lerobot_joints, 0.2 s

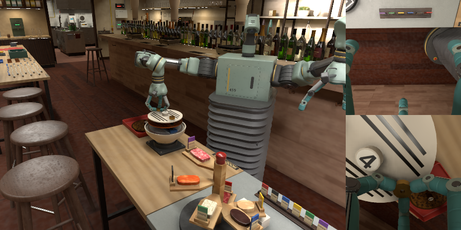R joints 112 75 -102 130 -118 114 -63, 346 -354 954, 0 0 -100, -19 -98 0, 22, tips 0 -20 132, 15 10 131, -15 10 130. L joints 126 44 -108 70 -119 135 -115, 526 363 1141, 0 0 -100, 0 -100 0, 142, tips 0 82 147, 71 -41 147, -71 -41 147. Torso joints 305. Base. Camera 1375 260 1411, -82 -43 -37, -46 89 0
{"right_j1.pos": 111.5, "right_j2.pos": 75.0, "right_j3.pos": -101.6, "right_j4.pos": 129.7, "right_j5.pos": -117.7, "right_j6.pos": 114.2, "right_j7.pos": -62.6, "right_grip.pos": 15, "right_thumb_x.pos": 0.0, "right_thumb_y.pos": -20.2, "right_thumb_z.pos": 131.8, "right_index_x.pos": 15.4, "right_index_y.pos": 10.3, "right_index_z.pos": 130.6, "right_middle_x.pos": -15.0, "right_middle_y.pos": 9.9, "right_middle_z.pos": 130.3, "left_j1.pos": 126.4, "left_j2.pos": 44.2, "left_j3.pos": -107.7, "left_j4.pos": 70.4, "left_j5.pos": -119.1, "left_j6.pos": 135.2, "left_j7.pos": -115.3, "left_grip.pos": 100, "left_thumb_x.pos": 0.0, "left_thumb_y.pos": 82.0, "left_thumb_z.pos": 146.6, "left_index_x.pos": 71.1, "left_index_y.pos": -41.0, "left_index_z.pos": 146.5, "left_middle_x.pos": -71.1, "left_middle_y.pos": -41.0, "left_middle_z.pos": 146.5, "t1.pos": 305.1, "forward.pos": 0.0, "left.pos": 0.0, "turn_left.pos": 0.0}

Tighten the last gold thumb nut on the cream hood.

{"right_j1.pos": 109.3, "right_j2.pos": 75.1, "right_j3.pos": -99.1, "right_j4.pos": 130.0, "right_j5.pos": -118.5, "right_j6.pos": 115.1, "right_j7.pos": -24.2, "right_grip.pos": 5, "right_thumb_x.pos": 0.0, "right_thumb_y.pos": -13.0, "right_thumb_z.pos": 127.7, "right_index_x.pos": 8.2, "right_index_y.pos": 4.1, "right_index_z.pos": 125.5, "right_middle_x.pos": -7.6, "right_middle_y.pos": 4.0, "right_middle_z.pos": 125.3, "left_j1.pos": 126.5, "left_j2.pos": 44.1, "left_j3.pos": -107.8, "left_j4.pos": 70.1, "left_j5.pos": -119.1, "left_j6.pos": 135.3, "left_j7.pos": -115.4, "left_grip.pos": 100, "left_thumb_x.pos": 0.0, "left_thumb_y.pos": 82.0, "left_thumb_z.pos": 146.6, "left_index_x.pos": 71.1, "left_index_y.pos": -41.0, "left_index_z.pos": 146.5, "left_middle_x.pos": -71.1, "left_middle_y.pos": -41.0, "left_middle_z.pos": 146.5, "t1.pos": 304.6, "forward.pos": 0.0, "left.pos": 0.0, "turn_left.pos": 0.0}
